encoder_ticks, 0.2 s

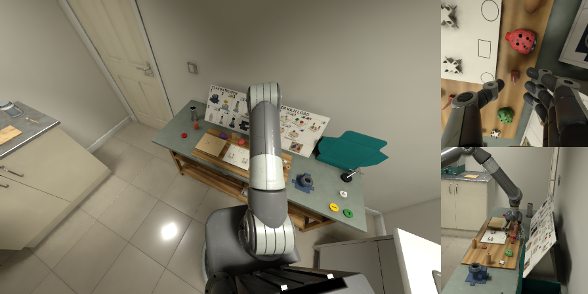R joints 8 55 -16 85 7 49 -17, 648 -206 76, 0 0 -100, 88 -47 0, 41, tips 0 -33 176, 30 32 178, 0 32 178, -30 31 178. Torso joints 845. Base. Camera 13 144 906, 60 -10 -80, -17 -99 0
2144,2679,1867,3015,2125,2607,1853,41,0,-33,176,30,32,178,0,32,178,-30,31,178,845,0,0,2048

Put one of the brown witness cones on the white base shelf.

2149,2713,1876,3007,2142,2575,1864,37,0,-30,175,30,30,178,0,30,178,-30,30,178,845,0,0,2048
